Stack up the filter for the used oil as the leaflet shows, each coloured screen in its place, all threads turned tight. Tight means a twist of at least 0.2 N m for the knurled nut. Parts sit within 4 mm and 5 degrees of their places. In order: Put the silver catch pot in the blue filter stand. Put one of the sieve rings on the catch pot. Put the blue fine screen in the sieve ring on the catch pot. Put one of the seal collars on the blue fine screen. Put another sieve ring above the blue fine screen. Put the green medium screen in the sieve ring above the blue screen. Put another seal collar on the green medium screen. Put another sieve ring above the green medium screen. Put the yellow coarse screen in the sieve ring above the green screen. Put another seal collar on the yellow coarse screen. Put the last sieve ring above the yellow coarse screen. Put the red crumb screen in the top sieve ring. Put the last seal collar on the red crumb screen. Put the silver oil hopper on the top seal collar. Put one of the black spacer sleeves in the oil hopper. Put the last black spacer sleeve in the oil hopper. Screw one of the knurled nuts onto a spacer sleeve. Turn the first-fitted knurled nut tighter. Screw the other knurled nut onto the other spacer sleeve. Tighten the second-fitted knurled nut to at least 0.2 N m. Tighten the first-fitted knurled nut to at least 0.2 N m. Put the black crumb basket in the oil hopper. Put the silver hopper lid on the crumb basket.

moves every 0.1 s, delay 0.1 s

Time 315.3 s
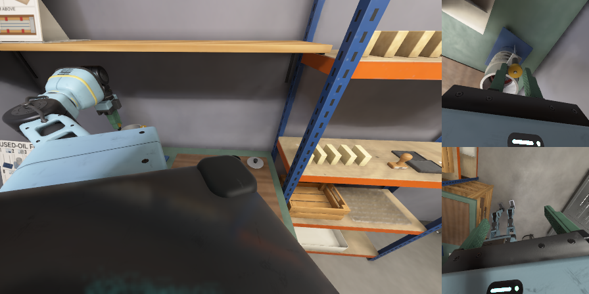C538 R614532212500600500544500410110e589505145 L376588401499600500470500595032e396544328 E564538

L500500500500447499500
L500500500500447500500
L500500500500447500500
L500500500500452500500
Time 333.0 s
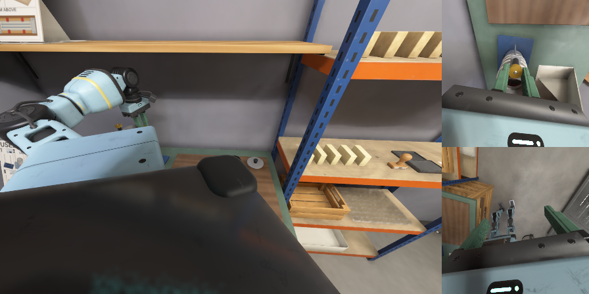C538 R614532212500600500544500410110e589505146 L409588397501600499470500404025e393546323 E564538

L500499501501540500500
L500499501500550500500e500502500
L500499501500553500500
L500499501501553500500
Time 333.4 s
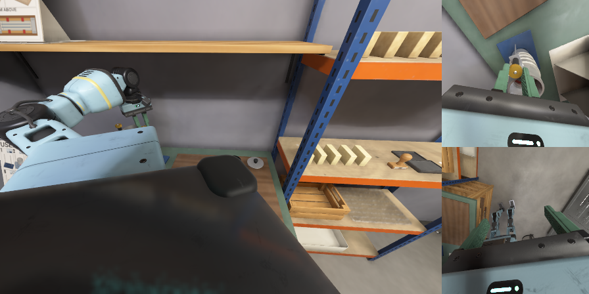C538 R614532212500600500544500410110e589505146 L409589397500600500431500428024e393546323 E564538

L500499501501553500500
L500499501500541500500
L500499501500519500500e501503502
hold
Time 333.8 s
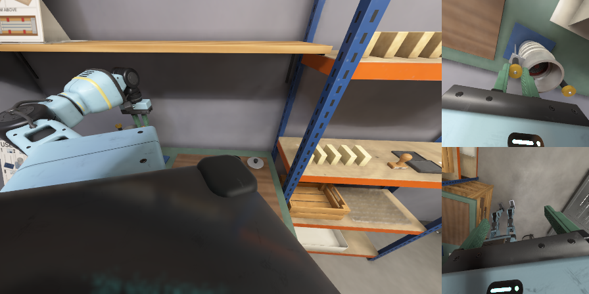C538 R614532212500600500544500410110e589506146 L409589397500600500400500502024e393545323 E564538

hold
hold
L500499501501500500510
L500499501501500500508
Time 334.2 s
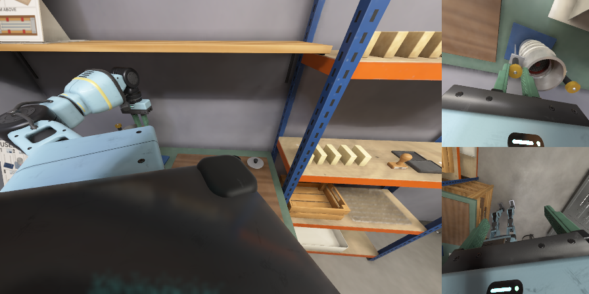C538 R614532212500600500544500410110e589505146 L409589397500600499400500507024e393546323 E564538

hold
hold
L500500500500496500500
L500501500500488500500
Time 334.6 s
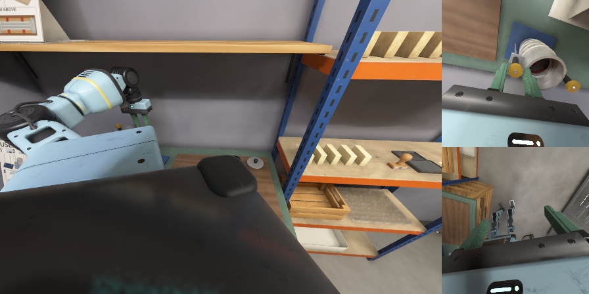C538 R614532212500600500544500410110e589505146 L409588397500600500400500507032e393546322 E564538

L500501500500475500500
L500501499500460500500
L500500499500451500500
L500500500500448500500e500501501
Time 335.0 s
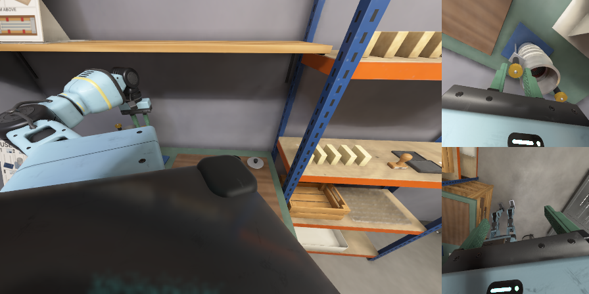C538 R614532212500600500544500410110e589505146 L409589397500600500405500469032e393546322 E564538

L500500500500447499500
L500500500500447499500
L499500500499447500500
L500500500500447500500e501501501
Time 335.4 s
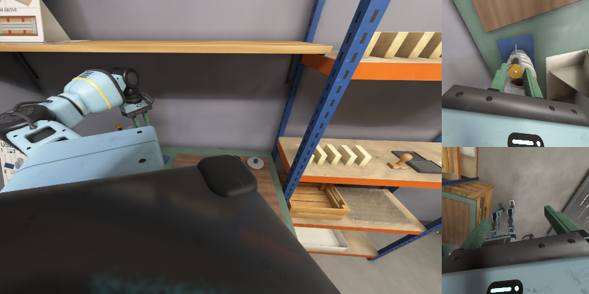C538 R614532212500600500544500410110e589506146 L409589397500600500456501410032e393546322 E564538

L501500500500447500500
L500500500500448500500
L499500500500447500500e500500501
L500500500500447499500
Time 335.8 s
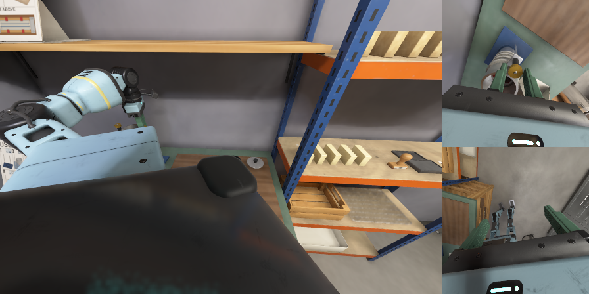C538 R614532212500600500544500410110e589505146 L409588397500600500534500406032e393545322 E564538

L501500500500448499500
L500500500500447500500
L500500500500447500500e500501501
L500500500500448500500
